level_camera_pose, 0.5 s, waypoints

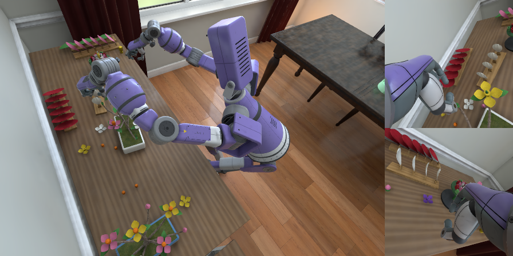R -255 766 979, -5 100 0, -100 -5 -5, 9, tips 17 30 106, 17 65 108, 6 43 74, -10 40 66. L -350 661 586, -1 100 7, 99 2 -16, 12, tips 17 -27 107, 17 -65 108, 6 -44 74, -10 -40 66. Base. Camera 923, 9 83 56, 99 -11 0
R436691495495600500400495495009t500500500i500500500m500500500r500500500 L413665397499600507599502484012t500500500i500500500m500500500r500500500 B500500500

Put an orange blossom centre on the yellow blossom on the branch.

Rr500500499 L411679375504599516586505450009t500498499i500502499m500500498r500500498
